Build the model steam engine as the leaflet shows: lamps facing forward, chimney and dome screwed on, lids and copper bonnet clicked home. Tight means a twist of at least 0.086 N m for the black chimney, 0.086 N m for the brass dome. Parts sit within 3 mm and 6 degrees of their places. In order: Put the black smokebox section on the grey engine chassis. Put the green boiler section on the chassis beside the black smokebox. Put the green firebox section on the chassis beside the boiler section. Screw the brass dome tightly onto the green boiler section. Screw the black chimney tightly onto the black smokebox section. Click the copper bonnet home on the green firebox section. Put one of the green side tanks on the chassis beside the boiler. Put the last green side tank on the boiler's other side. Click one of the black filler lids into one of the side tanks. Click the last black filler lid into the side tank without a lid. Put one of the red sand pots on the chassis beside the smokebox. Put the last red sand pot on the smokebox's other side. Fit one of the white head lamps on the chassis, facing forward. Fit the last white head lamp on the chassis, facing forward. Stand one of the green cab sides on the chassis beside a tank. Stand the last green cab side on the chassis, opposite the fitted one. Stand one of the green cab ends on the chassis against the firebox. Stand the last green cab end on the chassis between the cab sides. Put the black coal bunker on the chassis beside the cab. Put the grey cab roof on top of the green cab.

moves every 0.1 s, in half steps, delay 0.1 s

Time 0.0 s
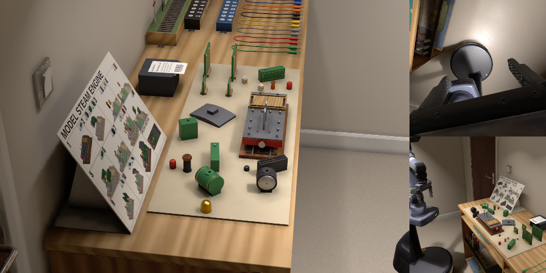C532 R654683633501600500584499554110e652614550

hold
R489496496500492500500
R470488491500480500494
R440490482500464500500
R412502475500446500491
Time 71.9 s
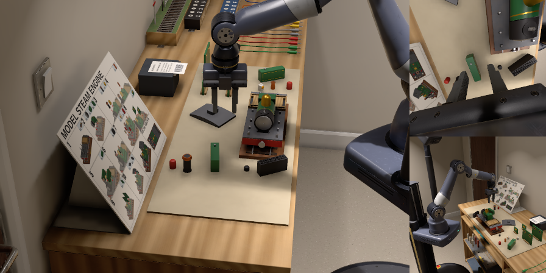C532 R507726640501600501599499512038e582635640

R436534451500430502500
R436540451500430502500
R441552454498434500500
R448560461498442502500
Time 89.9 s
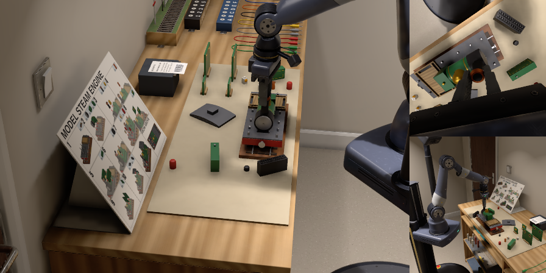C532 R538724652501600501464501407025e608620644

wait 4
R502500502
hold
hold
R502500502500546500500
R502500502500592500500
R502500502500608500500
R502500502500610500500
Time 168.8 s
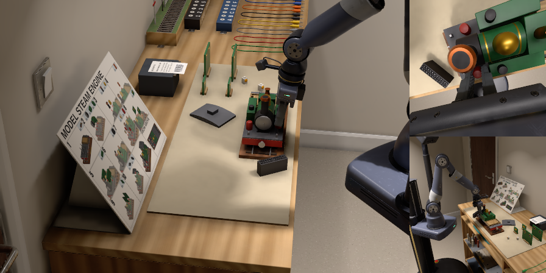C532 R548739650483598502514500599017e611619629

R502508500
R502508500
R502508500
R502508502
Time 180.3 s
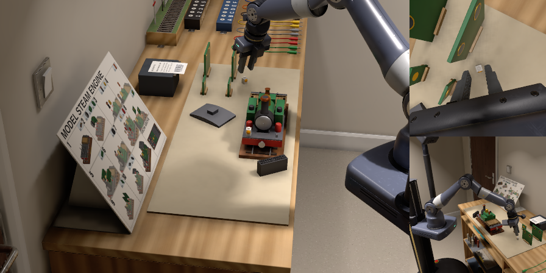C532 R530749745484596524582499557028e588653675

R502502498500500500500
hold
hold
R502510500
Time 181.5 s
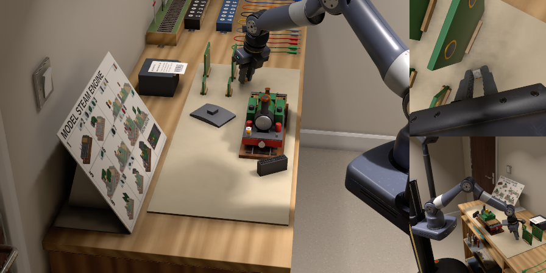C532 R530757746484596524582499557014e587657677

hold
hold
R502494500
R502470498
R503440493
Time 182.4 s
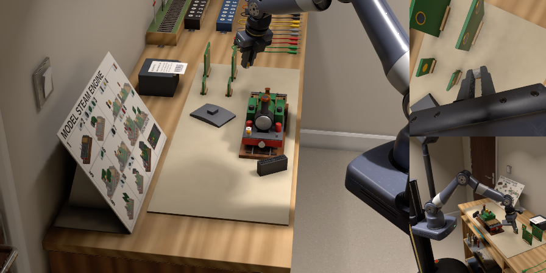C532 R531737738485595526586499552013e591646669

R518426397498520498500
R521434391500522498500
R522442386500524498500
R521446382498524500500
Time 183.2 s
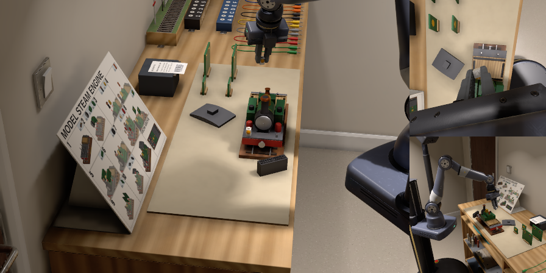C532 R539712689495595530598499520013e608621637

R522482376498526500500
R524494372498526500500
R522512374500526498500
R523530380498526498500
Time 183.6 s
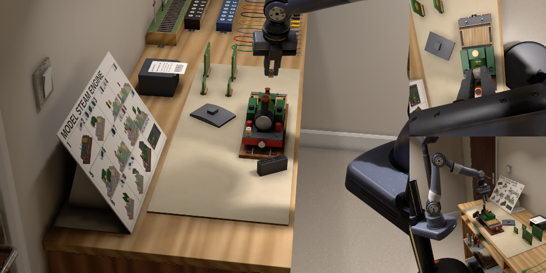C532 R544710659501595531600500498013e617617624

R519556403498520498500
R514578432498514500500
R507596462498508500500
R503600485
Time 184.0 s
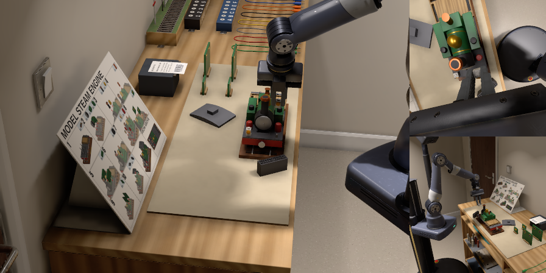C532 R546723644504595530599500487013e614617621

R502582498
R502554500
R502526502
hold
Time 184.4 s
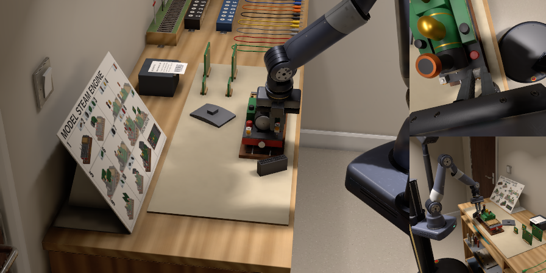C532 R546739643504596529599500487013e602621621

R502500502500502500500
hold
hold
R502498500
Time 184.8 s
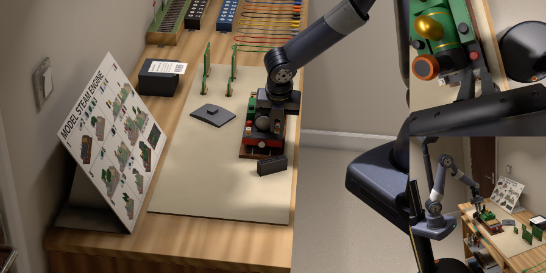C532 R547739643505596529599500486013e601622621

R502502500
R502506500
R502508500
R502508500
R502508500
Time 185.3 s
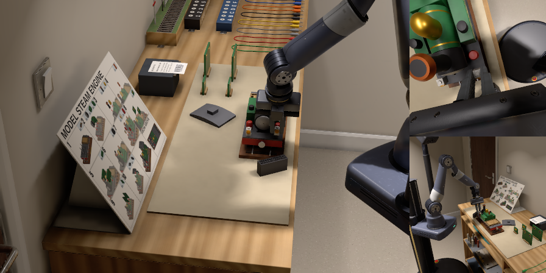C532 R546741643505596529599500486013e600622621

R502508500
R500510500500500500500
R500508500
hold
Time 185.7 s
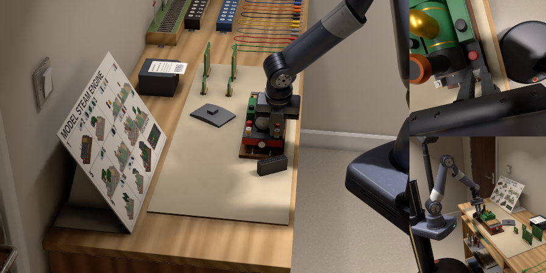C532 R546743643505595530599499486013e599623621

hold
R502500500500498500510
R502500500500498500505
hold
hold
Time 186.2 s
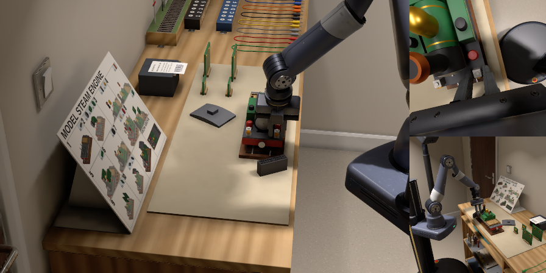C532 R546743643505595530599499487018e598623621

R502494500
R502476500
R502452502
R502432502
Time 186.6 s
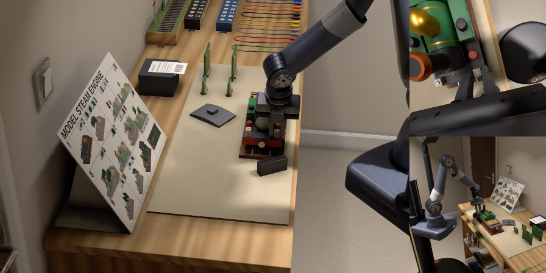C532 R546740643505595530599499487018e602621621

R500418500
R500412502
R498410511498500500500
R490424536496500501500
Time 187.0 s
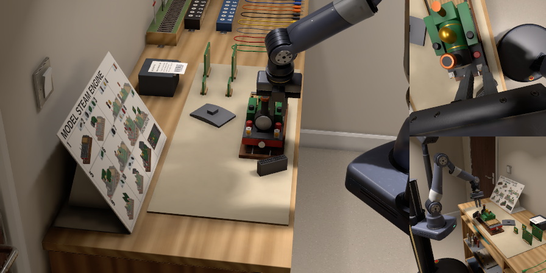C532 R546724643505595530599499487018e611618621

R481446562494500501500
R474468582492500501500
R470486595492500501500
R469500597492500501500
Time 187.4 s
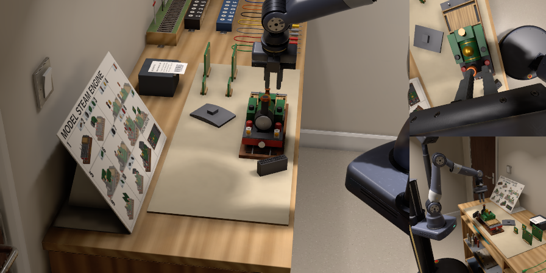C532 R542711655504597525599500487018e614617624

R469510597492500501500
R469516597492500501500
R468520595492500501500
R470524595492500501500
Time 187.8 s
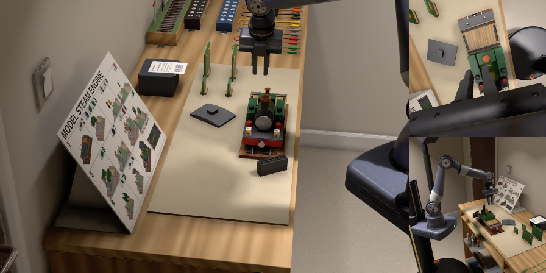C532 R535713676503598519599499487018e604622634

R470528595492500501500
R472532590492500503500
R470536591492500503500
R471540589492500501500
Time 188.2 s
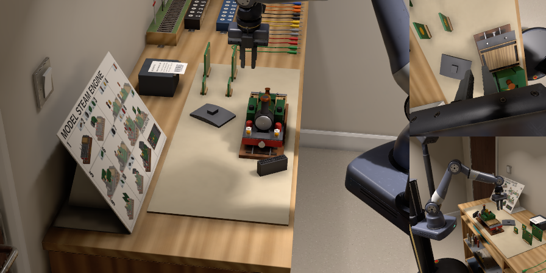C532 R528719697503599512599499486018e593631647

R473544586492500501500
R475550586492500503500
R476552580492500503500
R476560571494500501500
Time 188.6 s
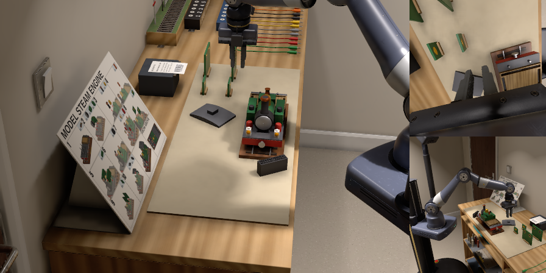C532 R521731718502600504599499486018e582651666

R480564560496500501500
R489556541498500502500
R495540519498500502500
R499520506
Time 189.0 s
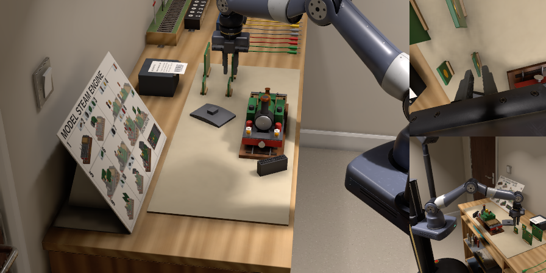C532 R518743729501600501599499486018e578663673

hold
hold
hold
R502512500
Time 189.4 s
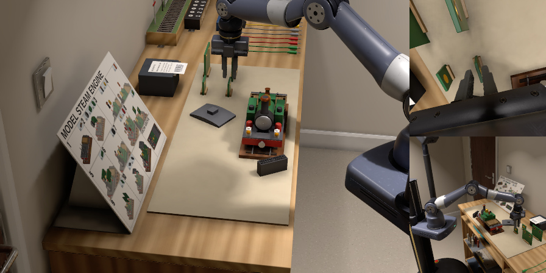C532 R517745730501600500599499486018e577666674

R502524500500502500500
R504530499
R504526499
R502518500
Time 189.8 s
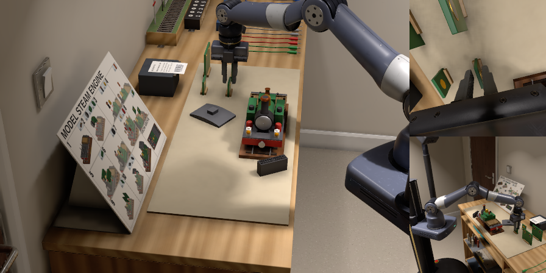C532 R517751730501600500599499485018e576668675

R502510500
hold
hold
R502498500500500502482
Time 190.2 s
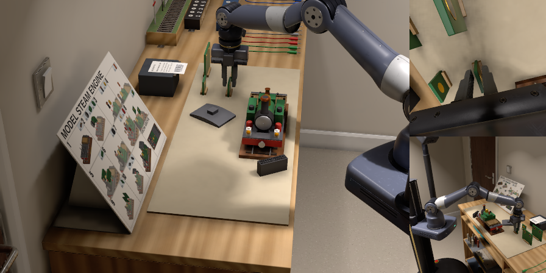C532 R517753730501600500599499485018e576669675

hold
hold
hold
R502494498
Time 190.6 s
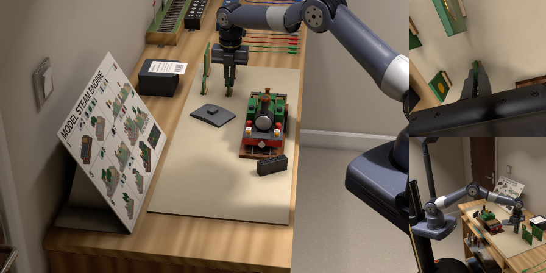C532 R517753730500600500599500485005e576668675

R504476497
R505454493
R512434477
R520424454
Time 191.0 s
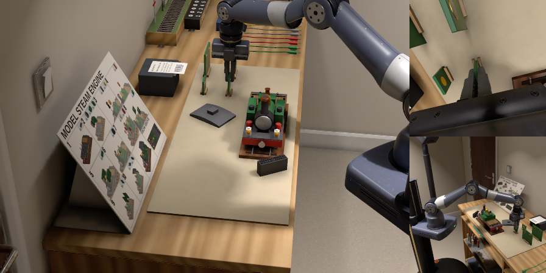C532 R518744728500600501599500485005e578662673

R529432434
R532448421
R537462410
R538474408
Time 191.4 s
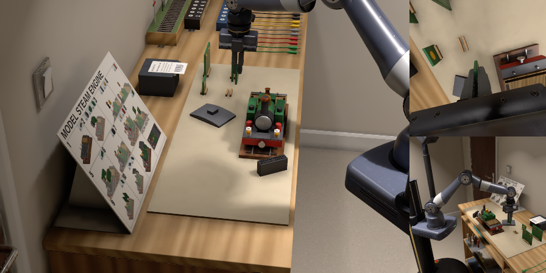C532 R523733714500600501599500486005e584648664

R538488408
R538502416
R526514440
R516522465
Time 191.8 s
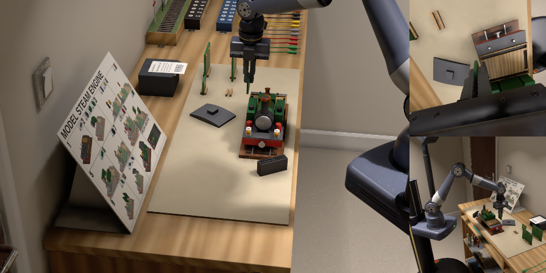C532 R531732695500600501599500486005e591635652

R508516486
hold
hold
R502500500498498500500
R506502499492500501500
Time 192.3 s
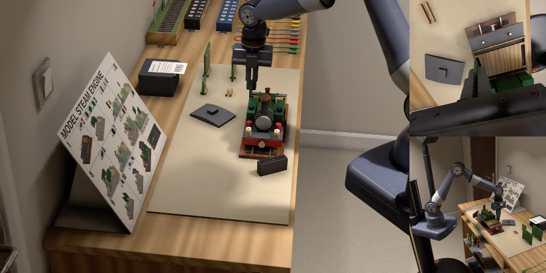C532 R532735692500600501599500486005e591633651

R508504501486500502500
R506504501490500502500
R504506499496500501500
R502504500
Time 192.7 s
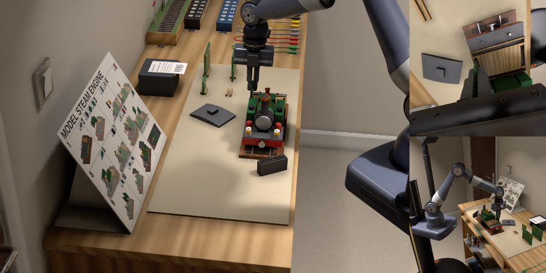C532 R533736692499600494599500486005e591634653

R500500502
R499498504
hold
R499500504
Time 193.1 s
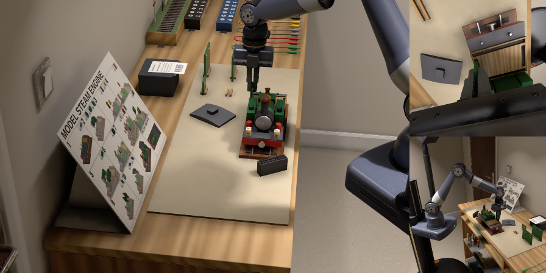C532 R533737692500600493599499486005e591635653

R501502504502500502500
R502502502508500501500
R502502498512500500500
R502506498510500500500
